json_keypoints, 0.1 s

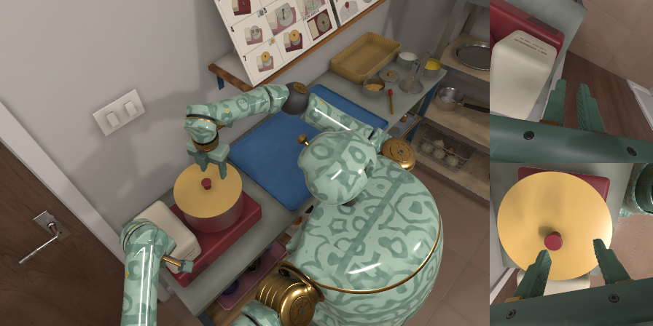R 469 74 318, 1 0 -100, -97 -24 -1, 56. L 388 365 287, 20 3 -98, -16 99 0, 16. Base. Camera -19 408 1078, 45 -42 -79, -76 -65 -8
{"right": {"points": [467.8, 73.2, 437.6, 505.8, 82.6, 318.0, 432.4, 64.7, 317.1]}, "left": {"points": [364.6, 361.5, 404.5, 385.5, 382.7, 286.9, 391.2, 347.2, 286.9]}, "base": [0.0, 0.0, 0.000]}

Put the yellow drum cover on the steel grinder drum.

{"right": {"points": [448.3, 64.6, 450.8, 485.9, 73.8, 331.1, 412.4, 56.0, 330.6]}, "left": {"points": [364.6, 361.1, 404.6, 385.5, 382.5, 287.0, 391.1, 347.0, 287.1]}, "base": [0.0, -0.1, 0.000]}
